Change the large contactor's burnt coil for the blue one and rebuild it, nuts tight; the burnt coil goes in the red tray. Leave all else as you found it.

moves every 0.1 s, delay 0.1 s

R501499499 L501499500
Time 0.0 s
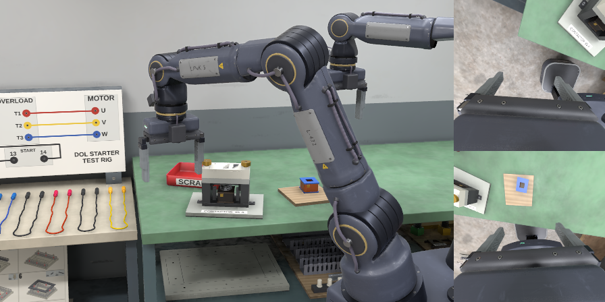C516 R572586613500600500590500543110e639529573 L471602552500600500590500543110e529531501

B501501495
B502503483
R502500500 B505505467
B507507452
L502499500 B510509440
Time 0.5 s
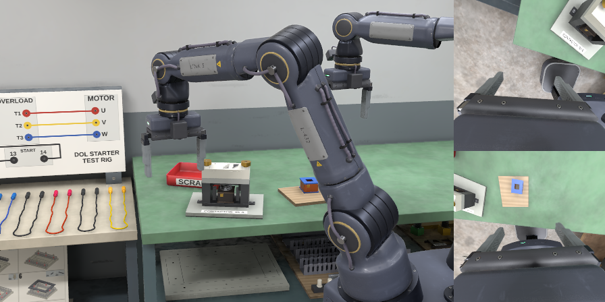C516 R579585617500600500594500535110e642529571 L472602565500600500594500535110e526531509

B511511432
R501499499 B511511428
L501499499 B511511429
B510510435
B508508446
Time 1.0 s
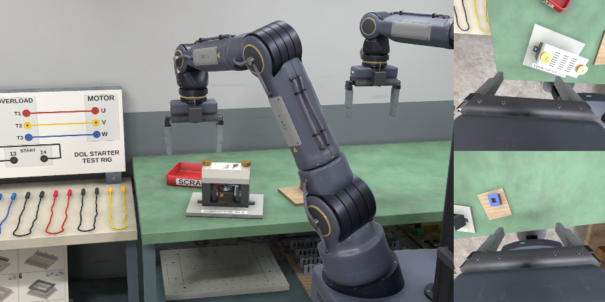C516 R599586627500600500599500511110e649529567 L483602602500600500599500511110e521531535

B506506458
B504504474
hold
hold
hold
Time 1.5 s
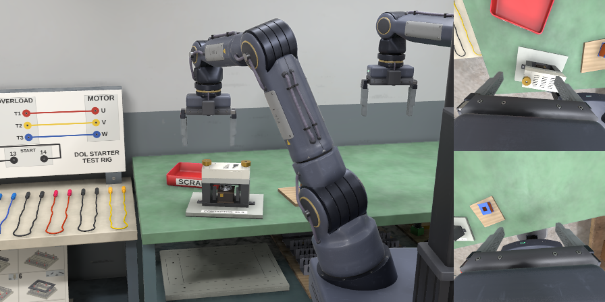C516 R606586629500600500600500502110e651529564 L489602614500600500600500502110e521531544

hold
hold
R508498500 L501499498500519500460
R517497501 L501499497500538500460
R529497502 L501500495500549500460
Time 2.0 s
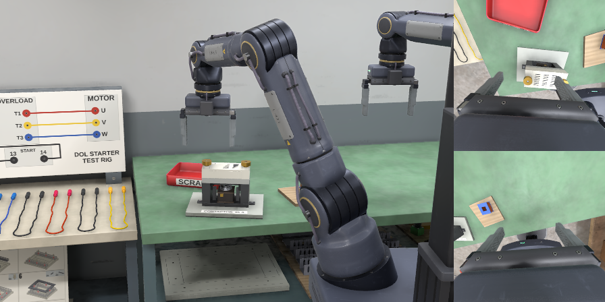C516 R608585629500600500600500502110e651529564 L489602614500600500599500485110e521531544

R537497503 L500501493500552500500
R532500502 L500501492500554500460
R520502501 L500502491501553500460
R510503500 L499503491501554500469
L499503491500555500500
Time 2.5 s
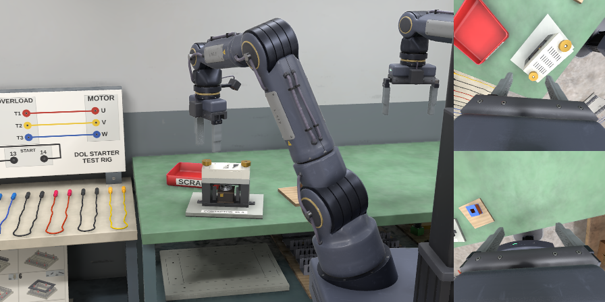C516 R621585631500600500600500503110e659528562 L488603610500600500546500411070e521530541

L500503492500554500500
L500504493500554500500
R501499499 L500505495500551500500
L500504496500545500500
L501502497500528500500
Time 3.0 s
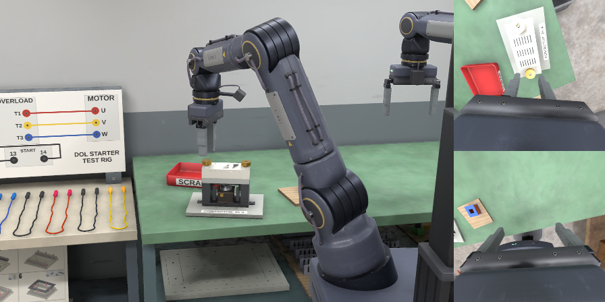C516 R622586631500600500600500503110e659528562 L488606607500600499454500411039e521530539

hold
hold
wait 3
R502499498
L502498498
hold
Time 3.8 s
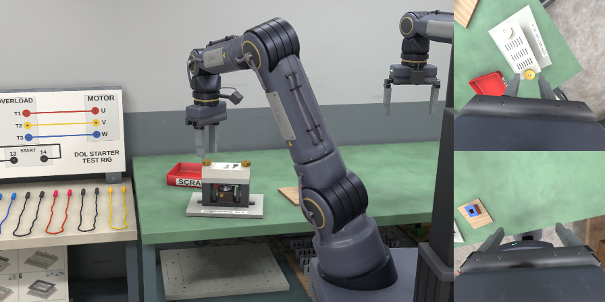C516 R622585631500600500600500502110e659527562 L488606607500600499441500420039e522530538

L501499499
hold
L501500499501502500500
L501506499501508500500
L500512499500514501500
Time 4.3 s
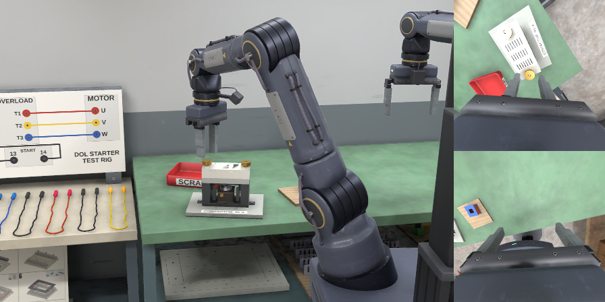C516 R622585631500600500600500503110e659527562 L488606607500600500440500420039e522530538

L500515500500517501500
L500513499500515500500
R501499499 L501507499500509500500
L501502499
L501499499501501500500
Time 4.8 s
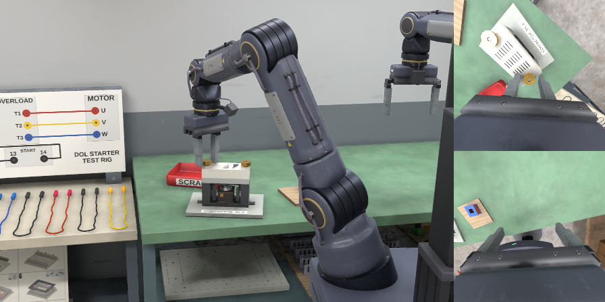C516 R622585631500600500600500502110e659527562 L488613607500600500423500437039e521531540

L501499499501500500461
hold
hold
hold
hold
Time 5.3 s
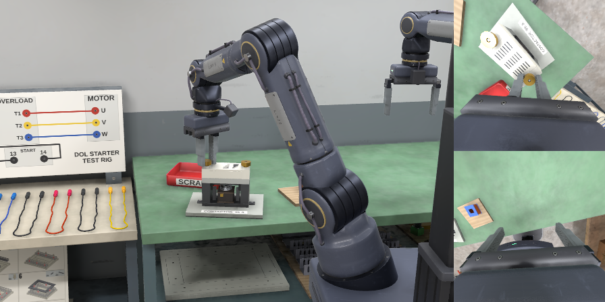C516 R622585631500600500600500503110e659527562 L488613607500600500423500437024e521530539

hold
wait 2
L501499499500492500500
L501500499500484500500
L501500500500475500500
L501500499500468500500
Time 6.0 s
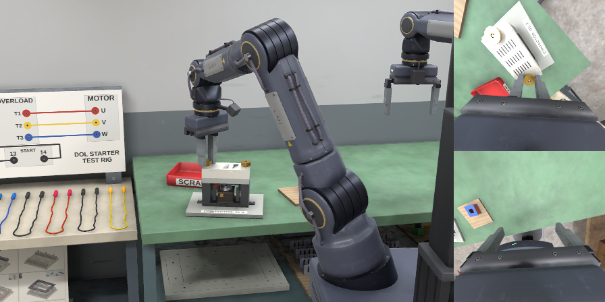C516 R622585631500600500600500503110e659527562 L488613607500600500433500426024e521530539

L501500499500457500500
L501500499500448500500
L501500499500443500500
L501500499500442500500
L501500499500442500500
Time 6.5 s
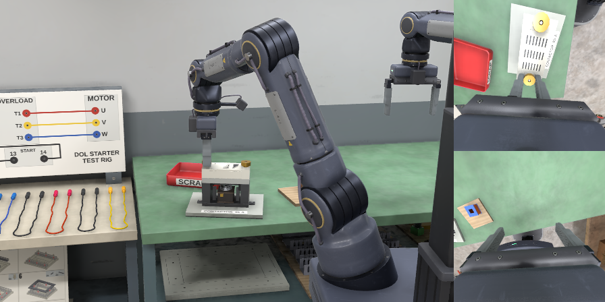C516 R622585631500600500600500502110e659528562 L488613607500600500523500403024e521530540

L501500499500444500500
L501500499500443500500
L501499499501443500500
L501499499501442500500
L501499498501443500500
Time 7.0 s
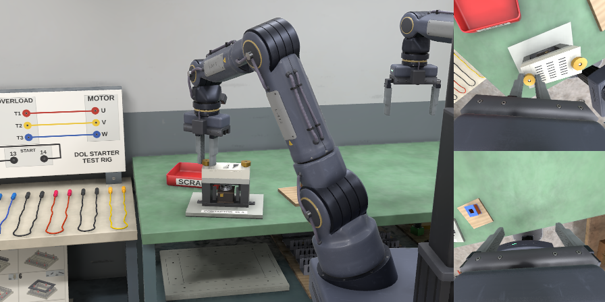C516 R622585631500600500600500502110e659528562 L488613607500600500591500459024e522530540

L501499498501442500500
L501499498501442500500
L501499498501442500500
L502499498501442500500
L502499499500443500500
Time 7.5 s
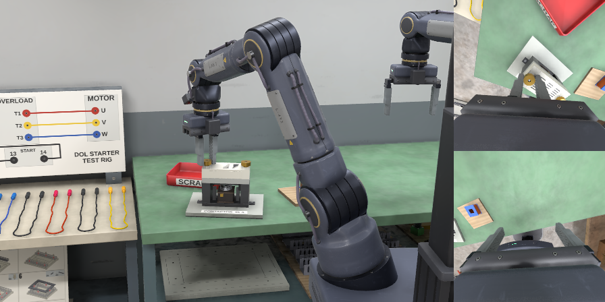C516 R622585631500600500600500502110e659527561 L488613607500600500575500566024e523530541

L502499499500443500500
L502499499500443500500
L502499499500444500500
L502499499500443500500
L502499499500443500500
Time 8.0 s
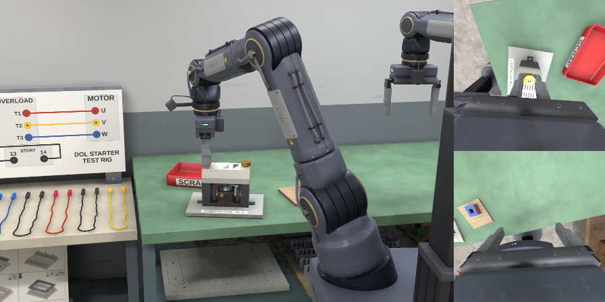C516 R622585631500600500600500503110e659527562 L488613607500600500482500598024e523530541

L502499499500443500500
L502499499500443500500
L502499499500443500500
L502499499500443500500
L502499500500442500500
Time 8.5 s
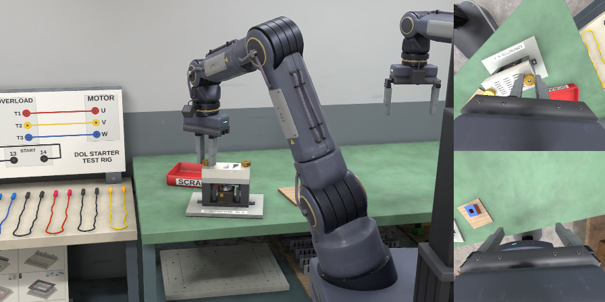C516 R622585631500600500600500503110e659528562 L488613607500600500411500545024e524529541

L502499500500445500510
L501499500500461500508
hold
L501499499500515500500
L501499498500542500500
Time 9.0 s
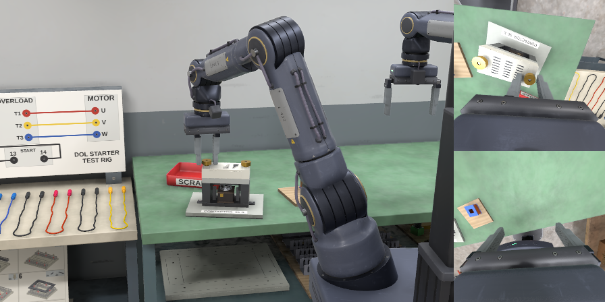C516 R622585631500600500600500502110e659528562 L488613607500600500400500490032e524529542

L501499498500554500500
L501499499500556501500
L500499499500556501500
L500498499500556500500
L501498499500557500500
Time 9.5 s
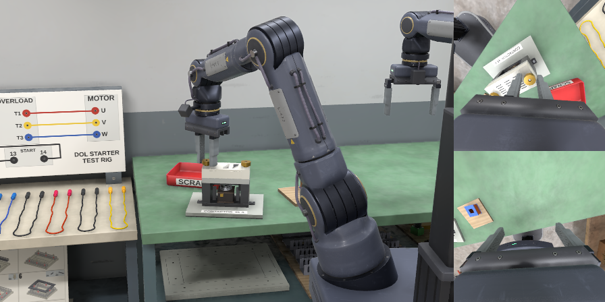C516 R622585631500600500600500502110e659527562 L488613607499600500431500572032e524529541

L501499499500558500500
L501500499500557500500
L501499500500556500500
L501499499500557500500
L501499499500557500500
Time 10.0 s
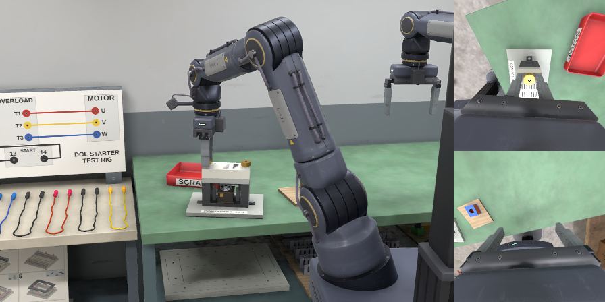C516 R622585631500600500600500503110e659527562 L488612607500600500527500596032e523530541

L501499499500556500500
L501499499500557500500
L501499499500556500500
L500499499500556501500
L500499499500557501500
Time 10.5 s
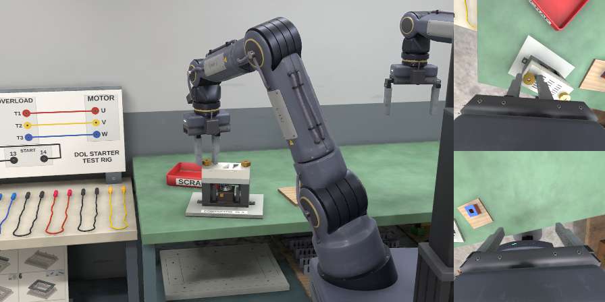C516 R622585631500600500600500503110e659527562 L488612607500600500596500528032e523530541

L501499499500557500500
L501499499500557500500
L501499499500556500500
L501499499500556500500
L501499499500558500500
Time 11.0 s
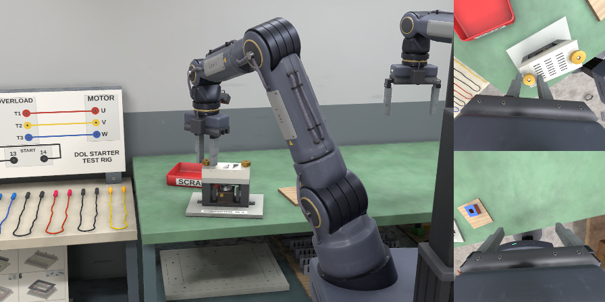C516 R622585631500600500600500503110e659527562 L488612607500600500573500432032e522530540

L500499499500557501500
L501499499501557500500
L501499499501556500500
L501499499500557500500
L501499499500556501500
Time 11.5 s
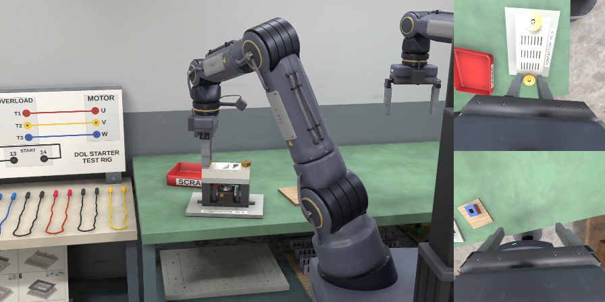C516 R622585631500600500600500503110e659527562 L488612607500600500479500402032e522530540

L501499499500553500469
L501499499500539500500
L500499499500520500500
L501499499500507500500
L501499499
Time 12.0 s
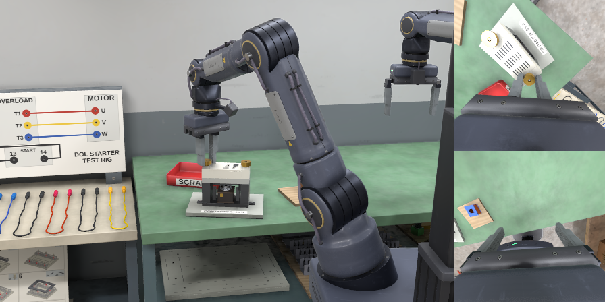C516 R622585631500600500600500503110e659527562 L488612607500600500423500437024e521530540

hold
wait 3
L501499499500477500500
L501499499500454500500
L501499499500444500500
L501499499500443500500
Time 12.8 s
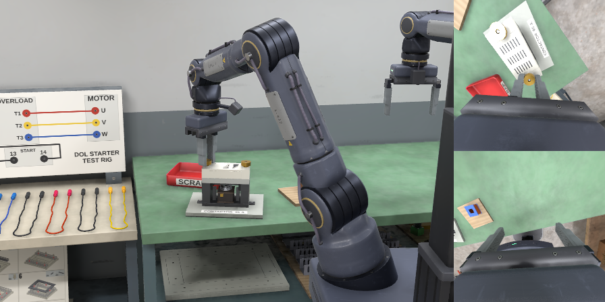C516 R622585631500600500600500503110e659527562 L488612607500600500445500416023e521530540

L501499499500444500500
L501499499500443500500
L501499499500442500500
L501499499500443500500
L501499499500443500500
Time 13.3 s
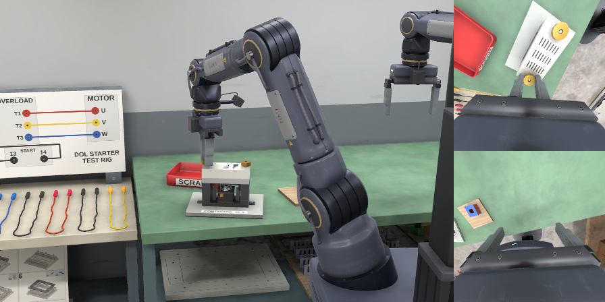C516 R622585631500600500600500502110e659527562 L488612607500600500543500410023e522530540

L501499499500443500500
L501499499500443500500
L501499499500443500500
L501499499500443500500
L501499499500443500500
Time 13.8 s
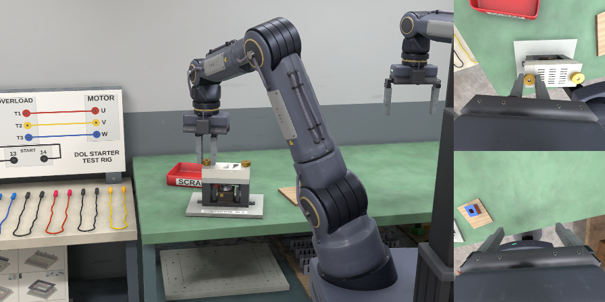C516 R622585631500600500600500503110e659527562 L488612607500600500600500490023e523530541

L501499499500443500500
L501499499500443500500
L502499499500443500500e498501499
L502499499500444500500
L502499499500444500500
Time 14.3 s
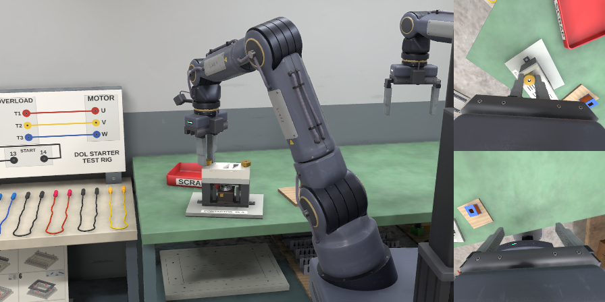C516 R622585631500600500600500503110e659528562 L488612607500600500559500581023e523530541

L502499499500443500500
L502499499500443500500
L502499499500444500500
L502499499500443500500
L502499499500442500500
